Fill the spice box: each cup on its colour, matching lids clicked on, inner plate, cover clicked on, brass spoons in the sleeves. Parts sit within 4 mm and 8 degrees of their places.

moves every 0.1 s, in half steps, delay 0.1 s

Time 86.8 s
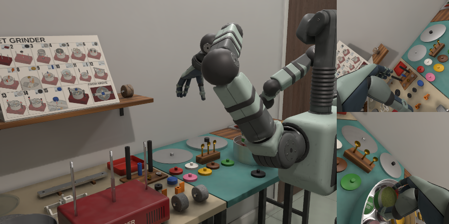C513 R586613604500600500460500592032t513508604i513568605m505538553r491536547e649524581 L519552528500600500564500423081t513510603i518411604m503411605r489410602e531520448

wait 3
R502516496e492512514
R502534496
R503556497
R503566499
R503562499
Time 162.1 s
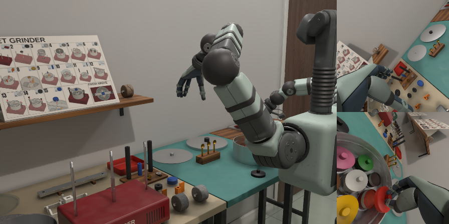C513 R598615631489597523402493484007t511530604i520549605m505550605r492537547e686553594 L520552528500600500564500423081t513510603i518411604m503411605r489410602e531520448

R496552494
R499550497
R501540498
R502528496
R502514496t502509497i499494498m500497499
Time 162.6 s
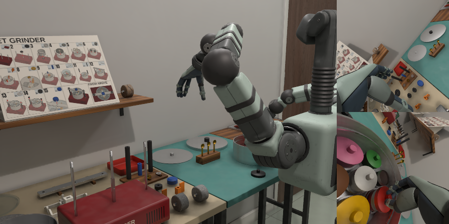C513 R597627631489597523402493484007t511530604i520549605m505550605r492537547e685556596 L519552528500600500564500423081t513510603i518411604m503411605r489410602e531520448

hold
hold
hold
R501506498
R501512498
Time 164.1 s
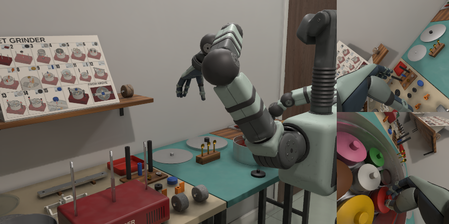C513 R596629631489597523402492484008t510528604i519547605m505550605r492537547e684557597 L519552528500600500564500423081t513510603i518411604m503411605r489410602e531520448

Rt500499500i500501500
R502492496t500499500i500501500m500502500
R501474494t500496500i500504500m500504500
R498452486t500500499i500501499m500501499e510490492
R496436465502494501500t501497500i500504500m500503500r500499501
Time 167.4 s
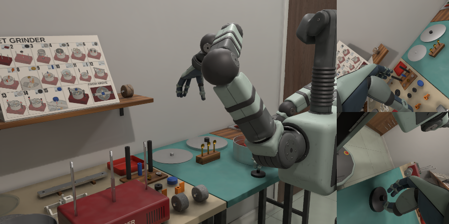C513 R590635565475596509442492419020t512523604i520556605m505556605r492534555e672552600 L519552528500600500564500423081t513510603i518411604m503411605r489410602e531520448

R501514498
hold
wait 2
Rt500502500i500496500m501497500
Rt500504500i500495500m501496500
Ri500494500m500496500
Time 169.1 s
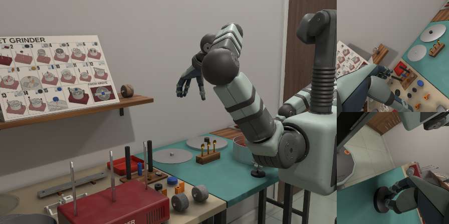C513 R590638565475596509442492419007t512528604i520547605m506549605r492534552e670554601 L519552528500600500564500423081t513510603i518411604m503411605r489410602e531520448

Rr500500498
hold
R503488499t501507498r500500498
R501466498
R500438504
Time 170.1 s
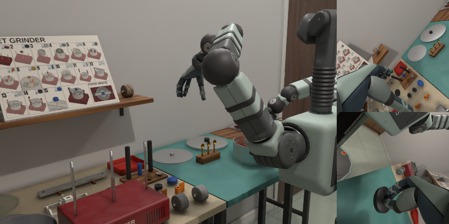C513 R589614573476596510440493420007t512528604i520547606m505549605r492535548e679547594 L520552528500600500564500423081t513510603i518411604m503411605r489410602e531520448

R489478607500518500500
R489492611503518499500
R490500610503518499500
R490504610500518500500t501508498i499495498m500497499
R489508601500516500500i499494498m500496499
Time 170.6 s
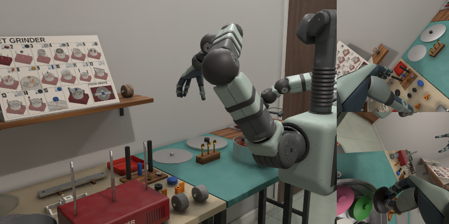C513 R586610602478597513428493431007t512528604i520547606m505549605r492536547e678546594 L519552528500600500564500423081t513510603i518411604m503411605r489410602e531520448

R491512588502514501500t501510497
R494516566502510501500
R497520540t501511497m500495498
R498516519i498494498
R500508504
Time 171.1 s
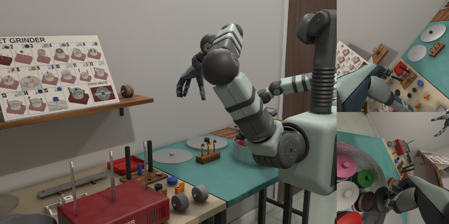C513 R584615620478597514423492437006t512528604i520546606m505548605r492536547e671548598 L519552528500600500564500423081t513510603i518411604m503411605r489410602e531520448

hold
hold
hold
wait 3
R500518496
R499538493
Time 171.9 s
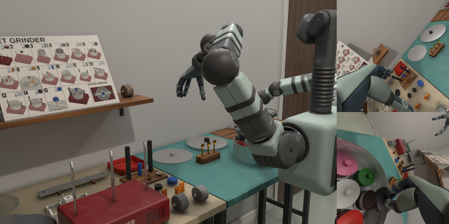C513 R584615620478596515423492437006t511528604i520547606m505548605r492536547e671549598 L519552528500600500564500423081t513510603i518411604m503411605r489410602e531520448

R499552493
R500550496
R502542496
R501528498
R501514498
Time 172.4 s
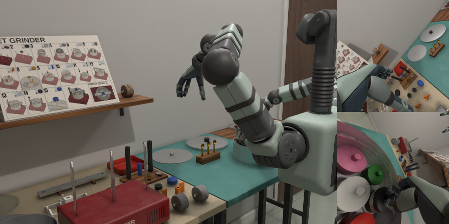C513 R584627620478597515423492437006t511528604i520547606m505548605r492536547e669553600 L519552528500600500564500423081t513510603i518411604m503411605r489410602e531520448

hold
hold
R501506498e498508504
R501514498e498514505
R502518496
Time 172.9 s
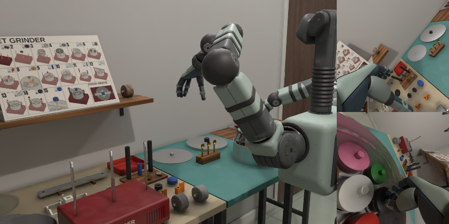C513 R583629620478596515423492437006t511528604i520546606m505548605r492536547e669554601 L519552528500600500564500423081t513510603i518411604m503411605r489410602e531520448

R503522497t503511496m500496498
R503522499
hold
hold
R504510500t502509498i500496499
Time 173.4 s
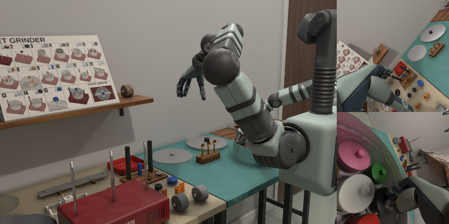C513 R583629619477596515423491437007t511527604i519545605m505547605r492536547e669555601 L520552528500600500564500423081t513510603i518411604m503411605r489410602e531520448

R504502500t501503500i500499500m500499500
R503498499t500499500i499500500m500501500
R503496497i499501500
Rt500499500m500501500
R503492499t500499500i500501500m500501500
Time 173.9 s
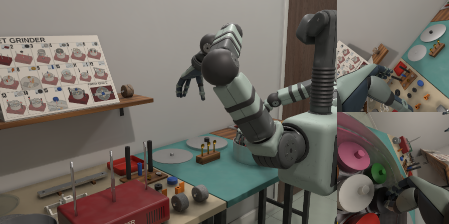C513 R583629620478597515423492437009t511526604i519546606m505549605r492536547e669555601 L519552528500600500564500423081t513510603i518411604m503411605r489410602e531520448

R501480498t500497500i500503500m500503500
R499462497t501495500i500507500m500506500r500499502
R499438497t501497500i500508500r500499504
R501422498t501499500i501506500r500499504
R501424498t501502500r500499505
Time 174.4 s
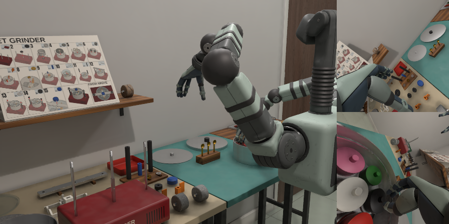C513 R584622620478596515422492437019t511521604i519552606m505554605r492535549e670551599 L519552528500600500564500423081t513510603i518411604m503411605r489410602e531520448

R501438498r500499504
R500456500t501501500
R500470500r500500502
hold
hold
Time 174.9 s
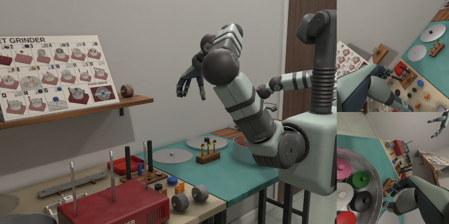C513 R584608620478596515422492437019t512523604i520555606m505555605r492534555e671546596 L519552528500600500564500423081t513510603i518411604m503411605r489410602e531520448

R502498496
hold
B500500501
R501500498 B500501509
B499502523
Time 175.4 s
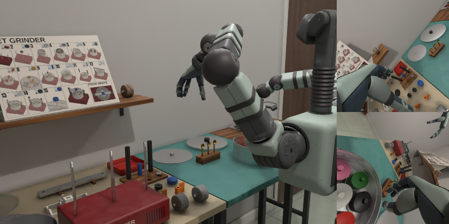C513 R583607619478596515423492437020t512523604i520555606m505555605r492534555e672545596 L519552528500600500565500424081t513510603i518411604m503411605r489410602e531520448

B498503540
B498504555
B498505566
B498505571
B497505571
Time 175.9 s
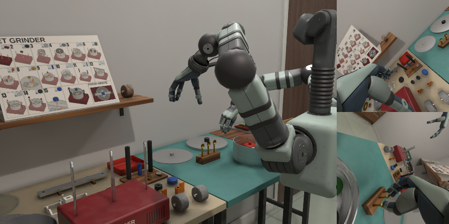C513 R560607608476596511435492425020t512523604i520555606m505555605r492534555e653545600 L513552507500600500577500436081t513510603i518411604m503411605r489410602e537520432

B497505568
B498505560
B498504548
B499503532
B499501515
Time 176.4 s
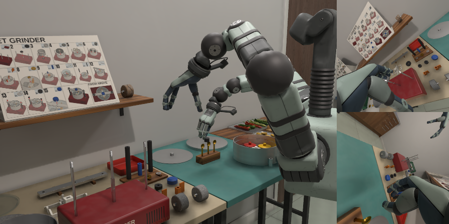C513 R534607589474597506452492412020t512523604i520555606m505555605r492534555e626545601 L509552480500600500589500454081t513510603i518411604m503411605r489410602e551520411

hold
hold
hold
hold
hold
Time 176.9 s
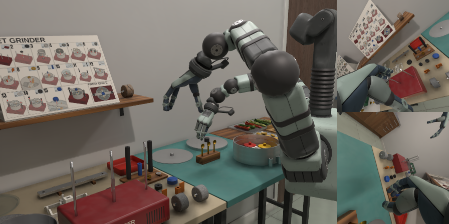C513 R533607588474596505453492412020t512523604i520555606m505555605r492534555e623545601 L510552479500600500589500455081t513510603i518411604m503411605r489410602e552520409

R491482509
R481468522500502500500t500498500i500502500m500502500
R476470529498514499500t500496500i500504500m500504500
R477484527495526496500t500497500
R478490525495534496500
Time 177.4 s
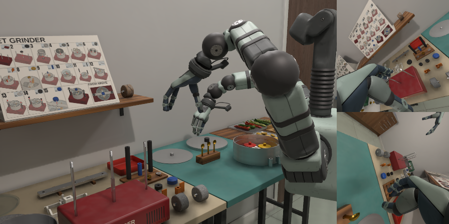C513 R529603592475597506448492415024t512521604i520558606m505558605r492534555e620544600 L510552479500600500589500455081t513510603i518411604m503411605r489410602e552520409

R479492521495538496500
R478494523495540496500
R478496525494540495500
R474496528494540495500
R474496528494538495500
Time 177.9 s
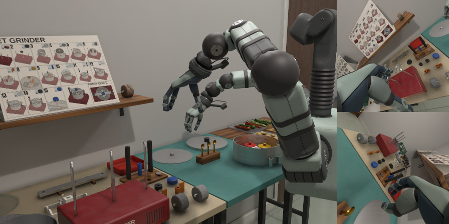C513 R523601599482598507422491438027t512520604i520559606m505559605r492534555e618544600 L510552479500600500589500455081t513510603i518411604m503411605r489410602e552520409

R473496531495538496500
R472498533495538496500
R470500532495540496500
R470498532495540496500
R470500532495540496500
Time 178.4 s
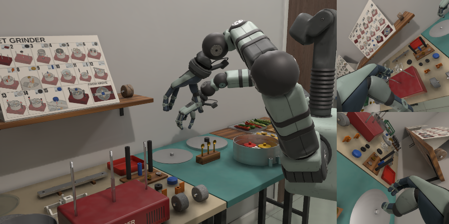C513 R515601608489599507405492469027t512520604i520559606m505559605r492534555e612544598 L510552479500600500589500455081t513510603i518411604m503411605r489410602e552520409

R473502531495538496500
R475506530494538495500
R476506529494538495500
R478510525495538496500
R478512523495538496500
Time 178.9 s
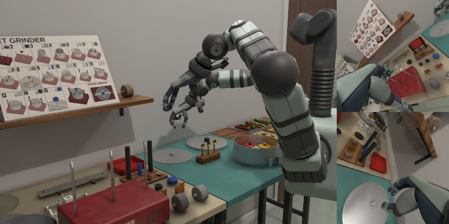C513 R508602616496600504400496504027t512520604i520559606m505559605r492534555e602545594 L510552479500600500589500455081t513510603i518411604m503411605r489410602e552520409

R481516522495540496500
R481522522495538496500
R479542528497528497500
R475564530498516499500
R480578524
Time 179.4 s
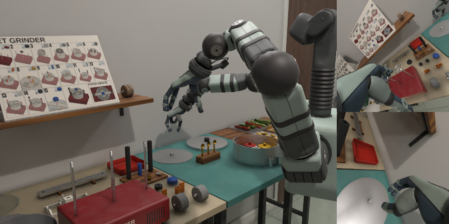C513 R502610623500600500406500534027t512520604i520559606m505559605r492534555e591549590 L510552478500600500589500455081t513510603i518411604m503411605r489410602e553520409

R492574514
R500556504
R503534499
R502514496e494522504
R503504499e495514502
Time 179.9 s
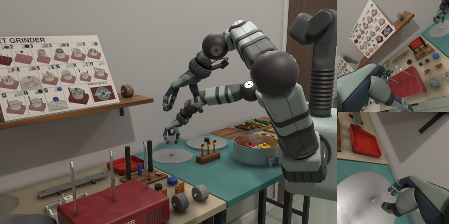C513 R500625625500600500406500535027t512520604i520559606m505559605r492534555e587559591 L510552479500600500589500455081t513510603i518411604m503411605r489410602e553520409

hold
hold
R502498496
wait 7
R504498500
hold
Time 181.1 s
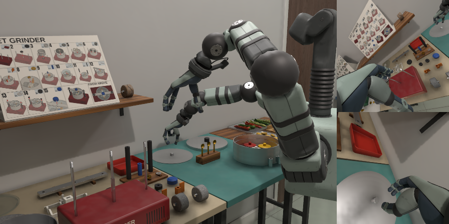C513 R500626625500600500406500535027t512520604i520559606m505559605r492534555e587561592 L510552478500600500589500455081t513510603i518411604m503411605r489410602e552520409

hold
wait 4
R500516496
R499536493
R498552490
R498554490
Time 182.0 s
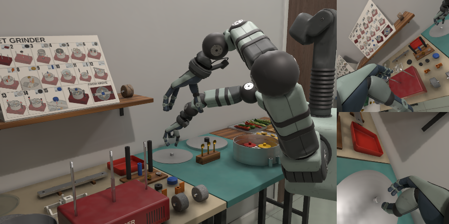C513 R500629625500600500406500535027t512520604i520559606m505559605r492534555e586562592 L510552478500600500589500455081t513510603i518411604m503411605r489410602e552520409

R501546494
R502532496
R503514499500500500500
hold
hold
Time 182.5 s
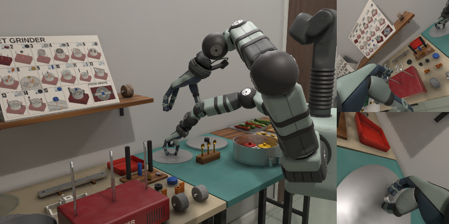C513 R499639624500600500406500535027t512520604i520559606m505559605r492534555e585568592 L510552479500600500589500455081t513510603i518411604m503411605r489410602e553520409

hold
Rt500504500i500496500m500497500
Rt500507500i500492500m500493500
Rt500510500i500494500m500490500
Rt500504500i500494500m500495500
Rt500498500i500495500m500495500
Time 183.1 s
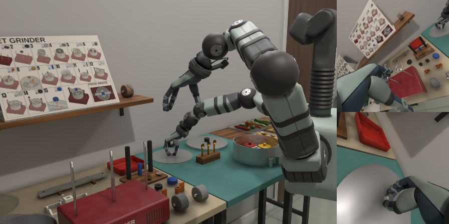C513 R499639624500600500406500535014t512526605i520553606m505552606r492534555e585568592 L510552478500600500589500455081t513510603i518411604m503411605r489410602e552520409

Rt501503499i499497499m500498499
Rt501508497i499497498m500497498r500500498
Rt501510497
Ri500498499m500497498r500500497
Ri500497499
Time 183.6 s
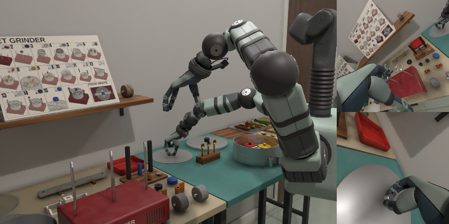C513 R499639624500600500406500535012t513527604i520551605m505552605r492534554e585568592 L510552479500600500589500455081t513510603i518411604m503411605r489410602e552520409

Rt500507499r500500498
Rm500496499r500500498
hold
R501486498t500507498r500500498
R501466498
R503438497m500495498r500500498
R510410498
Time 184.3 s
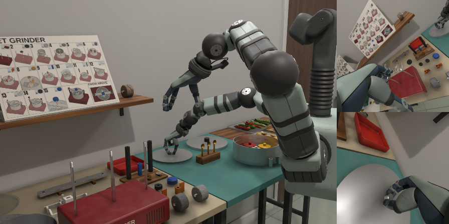C513 R499637624500600500406500535011t513527604i520551605m505552605r492534550e585566592 L510552479500600500589500455081t513510603i518411604m503411605r489410602e553520409

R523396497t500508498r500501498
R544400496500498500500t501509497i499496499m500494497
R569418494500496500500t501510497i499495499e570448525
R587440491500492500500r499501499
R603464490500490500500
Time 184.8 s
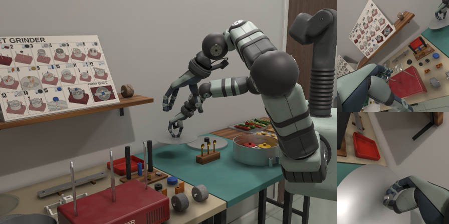C513 R507614623500600500406500533011t513527604i520550605m506552605r492535548e596551594 L510552478500600500589500455081t513510603i518411604m503411605r489410602e553520409

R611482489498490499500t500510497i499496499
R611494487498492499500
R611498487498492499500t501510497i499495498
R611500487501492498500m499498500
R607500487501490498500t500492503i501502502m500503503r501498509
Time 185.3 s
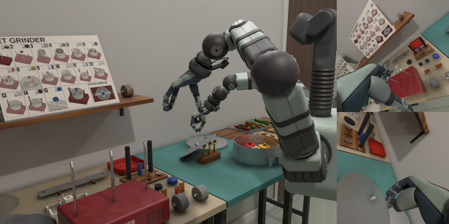C513 R535609621499600500403500526000t513536602i519546604m505547603r491536547e626548603 L510552479500600500589500455081t513510603i518411604m503411605r489410602e552520409

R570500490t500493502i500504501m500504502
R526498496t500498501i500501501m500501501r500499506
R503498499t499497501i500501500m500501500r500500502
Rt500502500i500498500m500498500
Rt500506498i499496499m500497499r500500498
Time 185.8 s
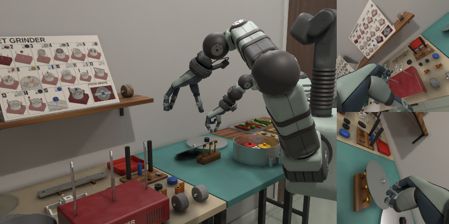C513 R549609620500600500402500522004t513532604i520548605m505549605r492534555e640552604 L510552479500600500589500455081t513510603i518411604m503411605r489410602e552520409

Rt501510497i499495498m500495498
R500498500498500499500t500494501i500505501m500504501r500500501
R488502501495502496500t499488502i501510501m500509501
R474508504492504490500t500484502i501513501m500513502
R456514509485506484500t500486501i500512500m500512501
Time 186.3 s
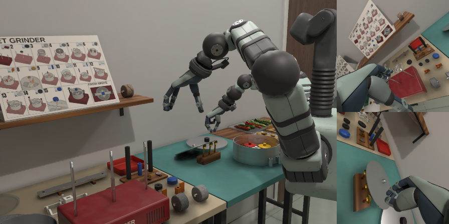C513 R549610620502600499403502522006t513531604i519550605m505550605r492534555e638551604 L510552479500600500589500455081t513510603i518411604m503411605r489410602e552520409

R442516511480508480500i500508500m500508500 L499500497
R435518512478510477500
R435518512476510476500
R437520513478510477500
R443518514479508479500
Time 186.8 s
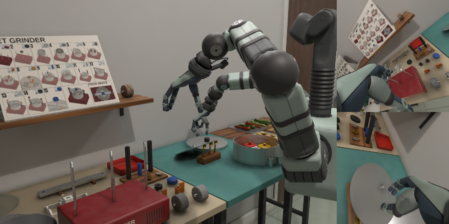C513 R534614622519596480407524527032t513517605i520561605m505562605r492534556e610547599 L510552479500600500589500455081t513510603i518411604m503411605r489410602e552520409

R453514512483508484500
R463508509488506488500e405560457
R476504504493504492500
R488500501495502496500
hold
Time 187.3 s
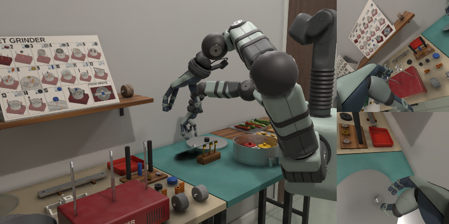C513 R523618624531589466413541527032t513517605i520562605m505562605r492534556e583559588 L509552479500600500589500455081t513510603i518411604m503411605r489410602e553520409

hold
hold
hold
hold
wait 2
R509514491
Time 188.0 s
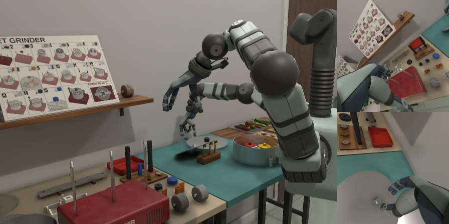C513 R522618625532588465413542527032t513517605i520562605m505562605r492534556e582561587 L510552478500600500589500455081t513510603i518411604m503411605r489410602e553520409

R513528482501500503500
R517534477
R516534479
R514530484
R510524487
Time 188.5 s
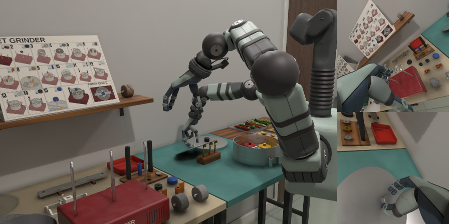C513 R525626621531589465413541527032t513517605i520562605m505562605r492534556e588558592 L510552479500600500589500455081t513510603i518411604m503411605r489410602e553520409

R506512492
R504504495
hold
hold
hold
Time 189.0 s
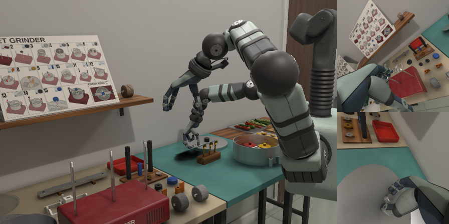C513 R526628620531588465413541527032t513517605i520562605m505562605r492534556e590558593 L510552479500600500589500455081t513510603i518411604m503411605r489410602e552520409

Rt500503500i500498500m500499500
Rt500506500i500495500m500495500
Rt500510500i500492500m500492500
Rt500512500i500490500m500489500
Rt500503500i500498500m500499500
Rt500506498i500497499m500498499r500500499
Rt501511496i499496498m500497498r500500497
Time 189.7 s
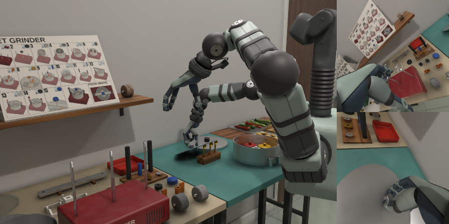C513 R526628620531588465413541527015t513525605i520553605m505554605r492534556e590558593 L510552478500600500589500455081t513510603i518411604m503411605r489410602e552520409

Rt501515495i499494498m500494498
Ri499494498m500495498
Ri499493498m500495498r500500498
Rr500500498
Rt501513496m500494498r500500498
Ri499493498r500500498
R501496498
R500480500r500500498
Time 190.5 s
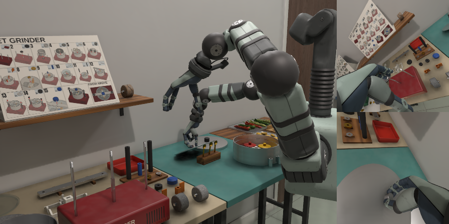C513 R526628620531588465413541527011t513528604i520552605m506552604r492534551e590558593 L510552479500600500589500455081t513510603i518411604m503411605r489410602e552520409

R499464502
R500454500505500504500
R503454497511498509500r500501499
R511456496517498516500
R513458495523496522500e577468528
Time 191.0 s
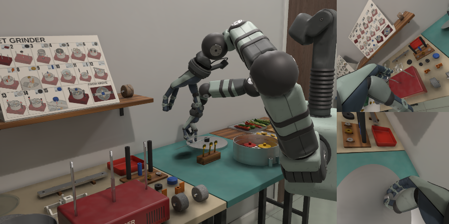C513 R525621620528590468412538528011t513529604i520552605m506552605r492534549e592554593 L509552479500600500589500455081t513510603i518411604m503411605r489410602e553520409

R517458492528496526500e584478532
R515460491530496527500r500501499e584482527
R518464490528496526500
R525468489526494525500
R552476491519492517500
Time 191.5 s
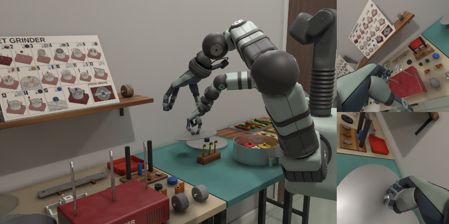C513 R529611620508599491406511531011t513528604i520552605m506552605r492536547e614547600 L510552479500600500589500455081t513510603i518411604m503411605r489410602e552520409

R583482492509490509500
R604490493501490503500
R612496491500490500500
R612500490500488500500e603566510
R611502489498488499500e595592508
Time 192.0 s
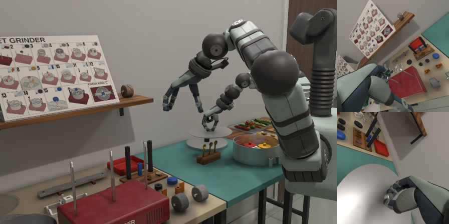C513 R549608618500600500403499524011t513528604i520552605m506552605r492536547e640552604 L510552479500600500589500455081t513510603i518411604m503411605r489410602e552520409

R610502491498488499500e580610503
R607502492499488497500
R582502493
R553500494501494498500
R535500496e518524495
